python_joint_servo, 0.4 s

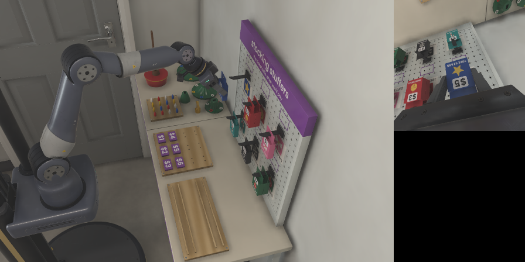R joints -16 35 62 -16 45 25, 699 140 341, 65 -2 -76, 3 100 0, 55. Torso joints 527. Base. Camera 336 -869 1177, 18 68 -71, 97 -26 0
arm.servo_j([-0.282, 0.612, 1.088, -0.285, 0.783, 0.442])
arm.gripper.move(0.055)
torso.move(0.527)
base.move(0.000, 0.000, 0.000)

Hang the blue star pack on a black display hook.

arm.servo_j([-0.270, 0.643, 1.035, -0.263, 0.809, 0.414])
arm.gripper.move(0.053)
